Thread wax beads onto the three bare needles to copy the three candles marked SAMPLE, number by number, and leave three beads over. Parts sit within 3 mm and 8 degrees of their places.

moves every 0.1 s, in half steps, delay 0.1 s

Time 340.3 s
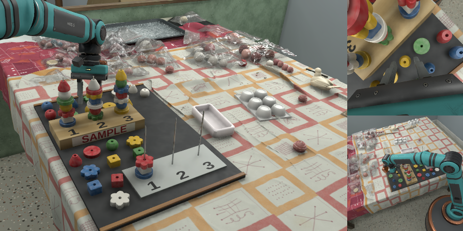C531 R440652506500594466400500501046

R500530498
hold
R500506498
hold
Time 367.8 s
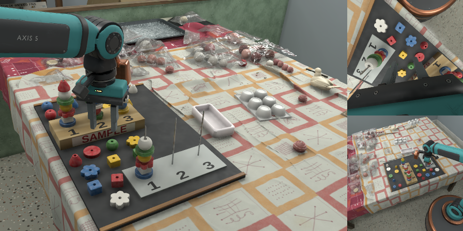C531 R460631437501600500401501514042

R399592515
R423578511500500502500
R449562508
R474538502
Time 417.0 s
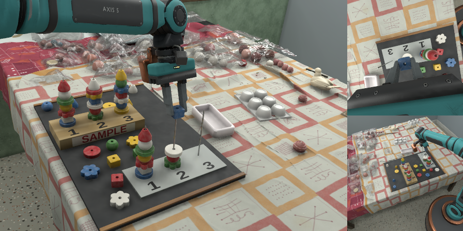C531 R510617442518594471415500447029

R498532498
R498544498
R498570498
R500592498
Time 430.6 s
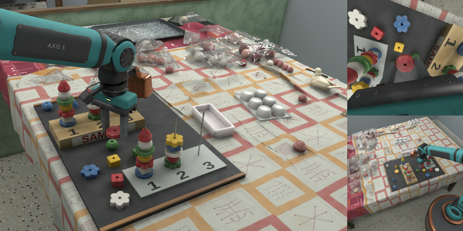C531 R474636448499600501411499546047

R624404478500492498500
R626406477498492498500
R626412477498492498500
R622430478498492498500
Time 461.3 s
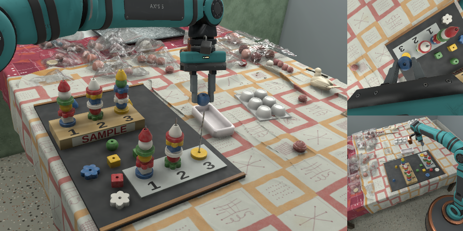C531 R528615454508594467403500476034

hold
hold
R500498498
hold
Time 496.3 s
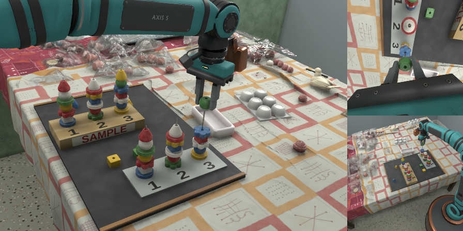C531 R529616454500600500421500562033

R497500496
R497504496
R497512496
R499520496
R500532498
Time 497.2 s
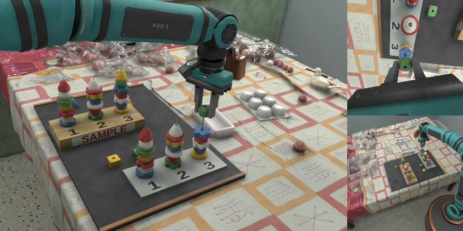C531 R529625454500600500421500562033

R499552496502500500512
R500530498
hold
R498504498
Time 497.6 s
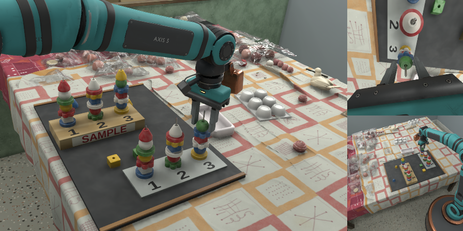C531 R529634454500600500421500562045

hold
hold
hold
R500476498
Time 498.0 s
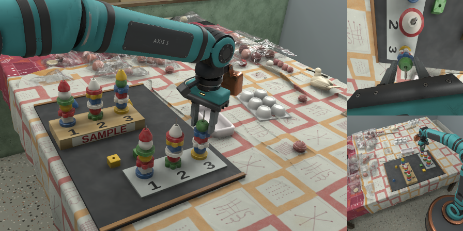C531 R529634454500600500421500562045

R498450498
R495410505
R484386515
R462396542
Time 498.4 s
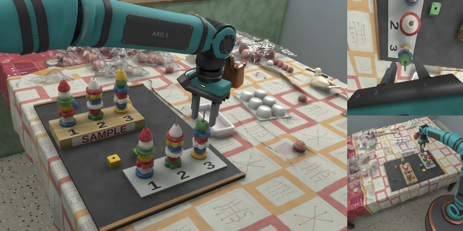C531 R528624455500600501421500562045

R435426568
R414472592
R406510603
R403536607
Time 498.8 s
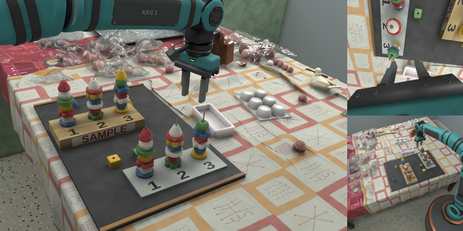C531 R518616467500600500421500562045

R401548610
R399550610
R399552608
R401552608
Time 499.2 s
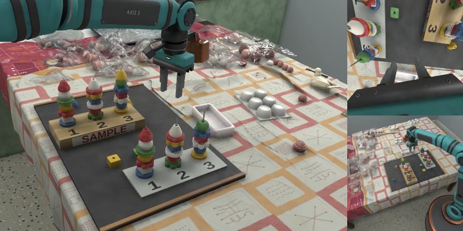C531 R503624484500600500421500562045

R401552608
R401552610
R401552610
R401554608
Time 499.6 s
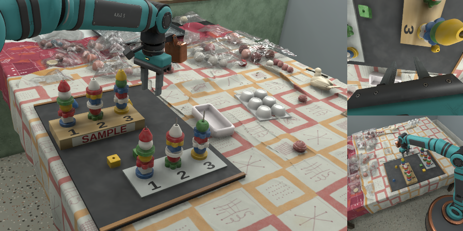C531 R487633501500600500421500562045

R404558605500500500497
R413560596
R425562580
R448554556
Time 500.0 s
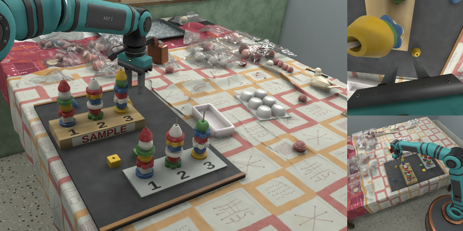C531 R474642517501600499421501562042

R468544531
R484526513
hold
R496504501
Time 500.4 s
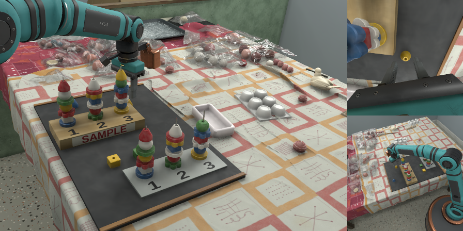C531 R470648521500600500421501562042

hold
hold
hold
R500512498
R500526498
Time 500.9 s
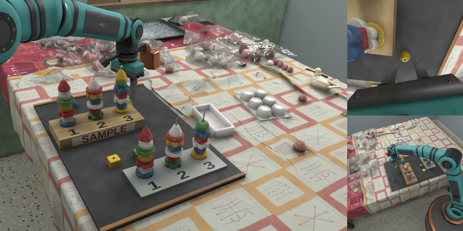C531 R470649521500600500421500562042

R500544498
R500552498
R500546498
R500534498
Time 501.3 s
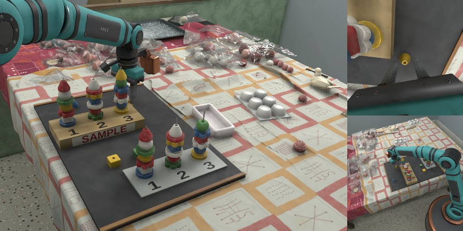C531 R470655521500600500421500562042

R500518498
hold
hold
R498498498500500500481
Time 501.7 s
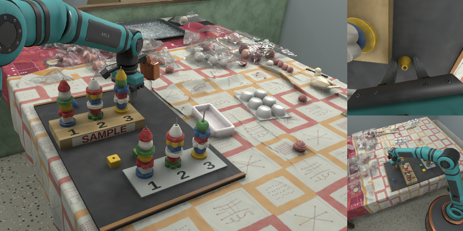C531 R470659521500600500421500562042

R498498498
hold
hold
R500498498502500500492
hold
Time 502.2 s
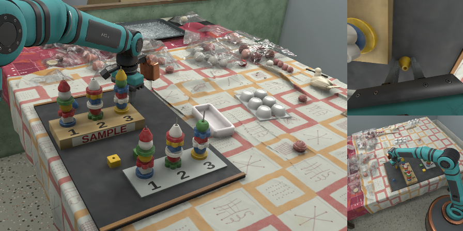C531 R470659521500600500421500562030

hold
R500498498500500500500
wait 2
R500478498
R501456496
R510420486
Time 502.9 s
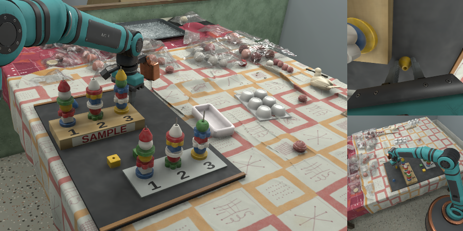C531 R470658521500600500421500562030

R522394470
R543390447
R562402424
R577420408
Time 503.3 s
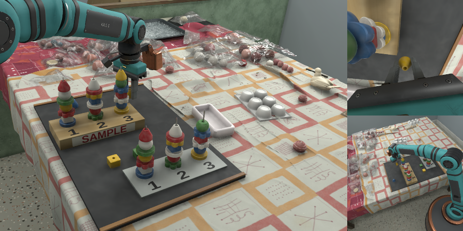C531 R474644517500600500421500562030

R588434398
R591444393
R593448391
R593450389
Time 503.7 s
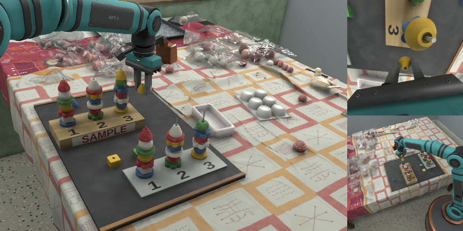C531 R487634502500600501421499562030

R593450389
R593450389
R593450389
R595450391
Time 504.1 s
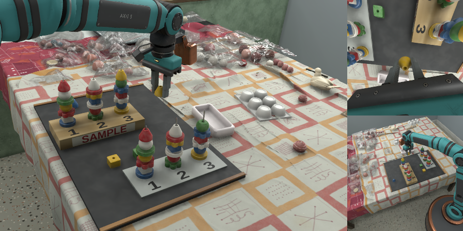C531 R502626485500600501421499562030

R595450391
R595450389
R593454391
R586462398
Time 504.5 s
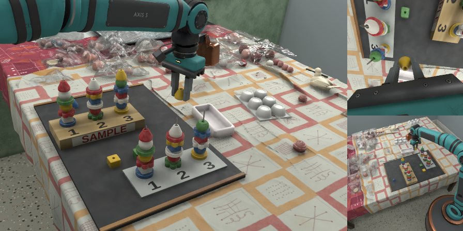C531 R517619468500600501421499562030

R576474410
R553492436
R532506459
R513510480
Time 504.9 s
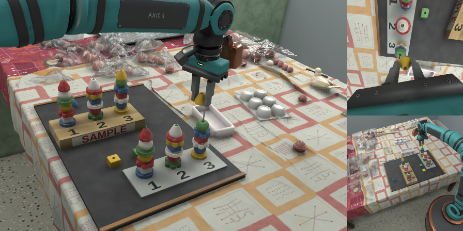C531 R528616455500600501421500562030

hold
hold
hold
hold
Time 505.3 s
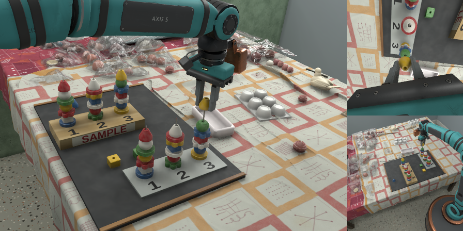C531 R529617454500600500421500562030

R499500496
R499504496
R499512496
R499520496
R498534498
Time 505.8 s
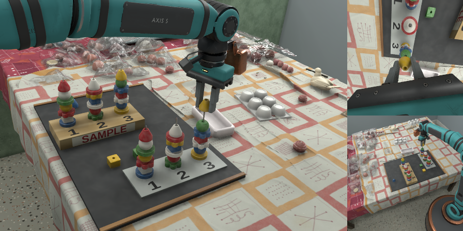C531 R529619454500600500421500562030

R498546498
R498548498
R499544496500500500511
R499526496
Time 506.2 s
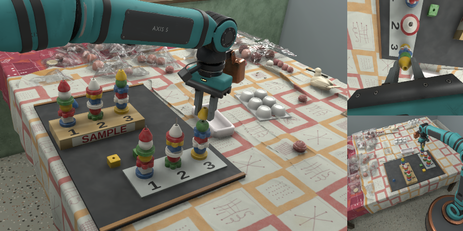C531 R529626454500600500421500562038

hold
hold
hold
hold
R500478498
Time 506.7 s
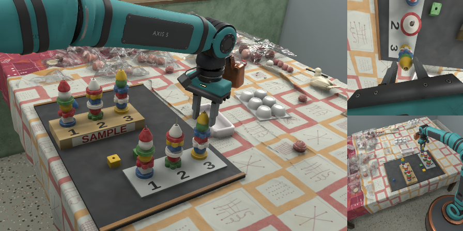C531 R529628454500600500421500562041

R497452496500500500515
R486416490
R472388478500500500532
R456372464
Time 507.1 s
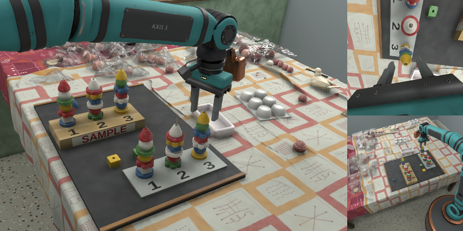C531 R528619453500600500421500562077

R445368454500500500526
R440378452
R443392454500500500506
R454418464
